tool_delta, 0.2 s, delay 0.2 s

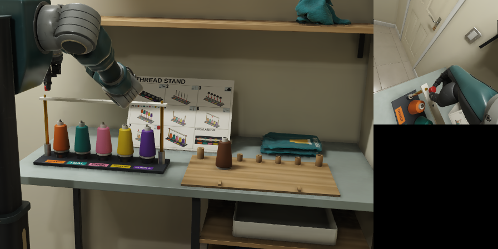R -488 327 1724, 0 100 0, -45 0 89, 5, tips 15 33 124, 15 61 125, 6 45 63, -10 43 56, -22 42 51. Base. Camera 602, 1 26 97, 100 -2 0

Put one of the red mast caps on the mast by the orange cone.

R510503503500500497495t501509498i501492498m500500500r500500500l501499501 B500500500
